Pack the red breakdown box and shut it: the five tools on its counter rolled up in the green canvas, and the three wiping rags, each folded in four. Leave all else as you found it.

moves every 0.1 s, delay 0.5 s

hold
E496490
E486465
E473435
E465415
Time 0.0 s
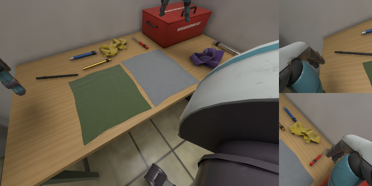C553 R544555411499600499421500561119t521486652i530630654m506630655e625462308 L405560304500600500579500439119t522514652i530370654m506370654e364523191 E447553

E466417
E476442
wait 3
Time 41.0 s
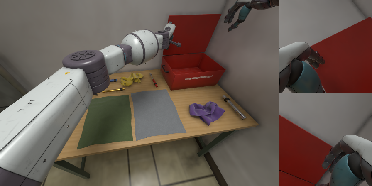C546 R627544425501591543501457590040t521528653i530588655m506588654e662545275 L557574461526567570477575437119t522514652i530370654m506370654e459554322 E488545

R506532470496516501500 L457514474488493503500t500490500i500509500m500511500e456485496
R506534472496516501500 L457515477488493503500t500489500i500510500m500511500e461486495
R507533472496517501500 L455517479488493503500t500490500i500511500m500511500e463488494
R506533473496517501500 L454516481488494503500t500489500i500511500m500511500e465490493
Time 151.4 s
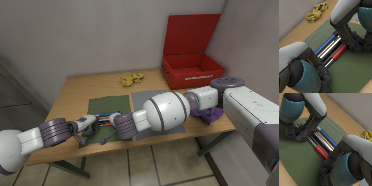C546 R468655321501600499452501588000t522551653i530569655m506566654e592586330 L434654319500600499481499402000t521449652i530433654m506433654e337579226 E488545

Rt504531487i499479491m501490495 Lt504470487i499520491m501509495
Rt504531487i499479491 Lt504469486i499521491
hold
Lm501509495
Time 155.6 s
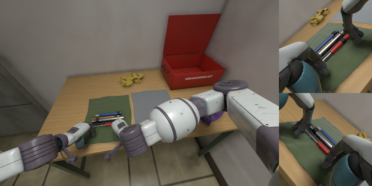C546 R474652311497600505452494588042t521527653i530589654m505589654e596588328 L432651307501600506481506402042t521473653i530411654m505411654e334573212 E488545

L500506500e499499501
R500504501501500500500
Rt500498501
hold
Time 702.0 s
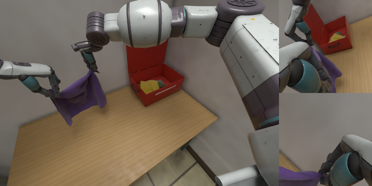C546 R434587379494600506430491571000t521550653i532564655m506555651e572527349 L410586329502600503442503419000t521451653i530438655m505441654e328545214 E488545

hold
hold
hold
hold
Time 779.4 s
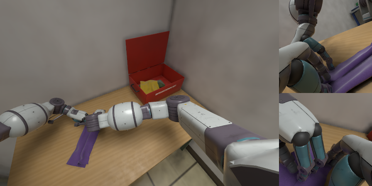C546 R426686351486599502498498600078t522509653i530608655m506607654e549615332 L410684347540591494410541515009t522456653i530427655m506427655e350592264 E488545

L493501501
L492500501m500501499
L492500501m500502499
L493501501
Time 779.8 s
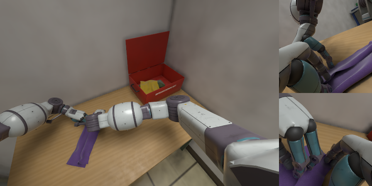C546 R426686351486599502498498600078t522509653i530608655m506607654e549615332 L407684348540591494410541515010t521457653i530427655m506426655e350592264 E488545

Rt498500500m500499500 L495501501m500504498
Lt500502501m500505498
L498500501m500506497
Ri500499500
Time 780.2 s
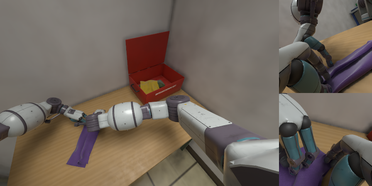C546 R426686351486599502498498600077t523510653i530608655m506607654e549615332 L405684348540591494410541515011t521457653i530427655m506424656e350593264 E488545

hold
Lt501502500m500505498
hold
hold
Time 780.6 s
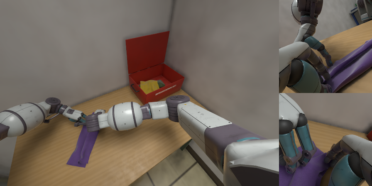C546 R426686351486599502498498600076t524510653i530608655m506606654e549615332 L403684348540591494410541515010t521457653i530427655m506425655e350593264 E488545

L499499501e499496501
L499496501t500502501m501505498
L499493501
L500491500t500502500i500498500m501503498
L501490498500500499500t500500499m500502498
L502490496
Rt498500500 L505492494499500498500t500502500i500497500m499495501
L506494493499500497500t500502500i500498500
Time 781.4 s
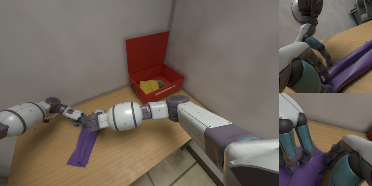C546 R426686351486599502498498600075t524511653i530607655m506606654e549615332 L403683348540591494410541515011t522458653i530427655m506426655e350592264 E488545

L506496492t500504500i500495500m500493501
L506498491500500498500t500501500i500498500m500497501
L506499491500500498500t500504500i500496500m500495501
L506501490t500502500i500499500m500498500
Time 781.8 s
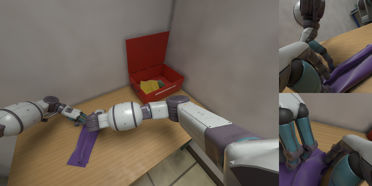C546 R426686351486599502498498600075t524511653i530607655m506606654e549615332 L403680347541591494410541515012t522459653i530425655m506429653e349590263 E488545

L506503490t500504500i500497500m500497500e496498494
L505505491500500499500t500502500m500498500
L504506494
Rm500499500 L503507497
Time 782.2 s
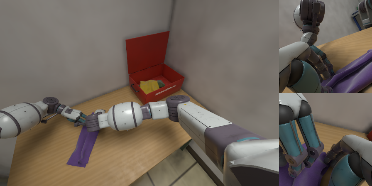C546 R426686351486599502498498600075t524511653i530607655m506606654e549615332 L406678344543590493411544515020t521462653i530421655m506422654e347590260 E488545

L502508499
L501509499
L500507500
L499505500
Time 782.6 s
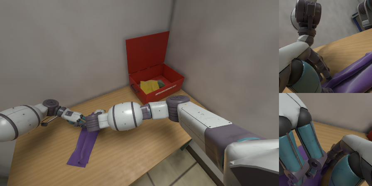C546 R426686351486599502498498600075t524511653i530607655m506606654e549615332 L408678340544589493412545515027t521466653i530418655m506418654e346589257 E488545

hold
L500501500
hold
hold
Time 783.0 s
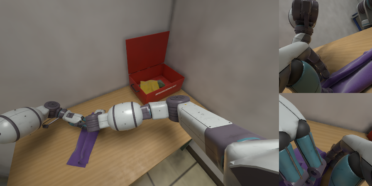C546 R426686351486599502498498600075t524511653i530607655m506605654e549615332 L409681339545589493412546515027t521466653i530418655m506418655e346591257 E488545

L498501500
L497500500
L495500501t500501501
L493500501
L492501502t500501500
L492501501
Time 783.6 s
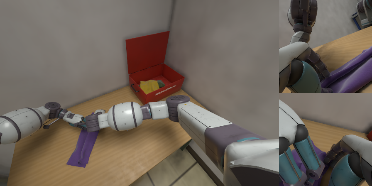C546 R426686351486599502498498600075t524511653i530607655m506605654e549615332 L409683339545589493412545515027t521466653i530418655m506418655e347592257 E488545

L493500501
L493500501
L493500502
L493501502e500497503
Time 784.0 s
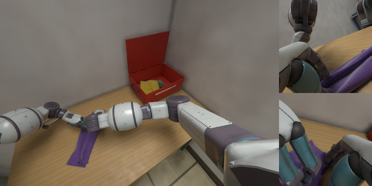C546 R426686351486599502498498600075t524511653i530607655m506605654e549615332 L407682339545589493412546515027t521466654i530418655m506418655e347592257 E488545

L494500501
L495500501t501502501
hold
hold
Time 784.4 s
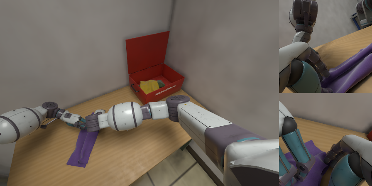C546 R426686351486599502498498600075t524511653i530607655m506605654e549615332 L404682340545589493412546515028t521466653i530418655m506418655e347592257 E488545

Rt498498500m500502500
Rt497493500i500504500m500506500
Rt497491500i500505500m500507500
Rt497491499 Lt500502500
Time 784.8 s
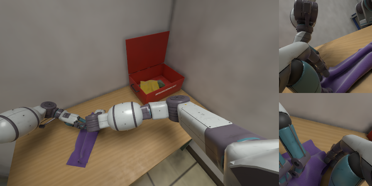C546 R426686351486599502498498600075t524511653i530607655m506605654e549615332 L402682340545589493412546515027t521465653i530418655m506418655e347591258 E488545

Rt497493499
Rt497494499
Rt497496500 Lt500503500
Rt497497500
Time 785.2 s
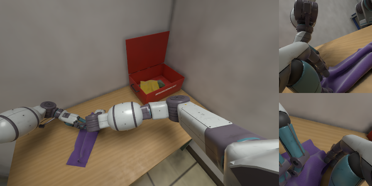C546 R426686351486599502498498600077t523510653i530608655m506607654e549615332 L402682340545589493412545515027t521466654i530418655m506418655e347591258 E488545

Rt497499500
Rt497500500
Rt497501500
hold
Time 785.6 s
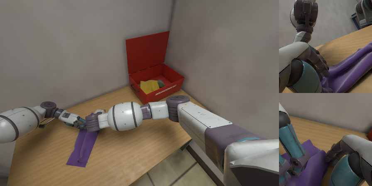C546 R426686351486599502498498600091t522501653i530612655m506612654e549615331 L402682340545589493412545515028t521466653i530418655m506418655e347591258 E488545

Rt497502500
R500501500 L500499500
R500498500t497503500 L500497500
R501494500 L499494500
R501490500t499503500 L500490500t500499500
R499486495t502501500 L499487498500500501500
R497483486e497495502 L497485494500500502500
R496484479e495496501 L494485491500500503500t500499500
R496486475t501499500e494499500 L492486489500500503500
